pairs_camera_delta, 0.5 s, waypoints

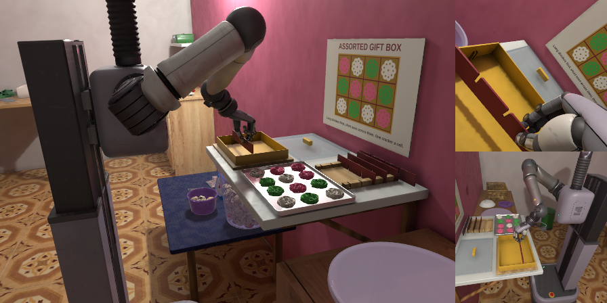R 56 -37 1097, 8 94 34, 95 -17 27, 0, tips 12 34 104, 20 46 105, 5 45 106, -9 35 50. Base. Camera 382, -4 -95 -32

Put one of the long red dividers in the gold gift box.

position x=+0 y=+6 z=+2 rotation rx=+0.1 ry=-0.5 rz=-0.1 thumb thumb_x=+0 thumb_y=+5 thumb_z=-2 index index_x=+0 index_y=-2 index_z=-1 middle middle_x=+0 middle_y=-4 middle_z=-2 ring ring_x=+0 ring_y=+0 ring_z=+0 | base forward=+0 left=+0 turn_left=+0.0
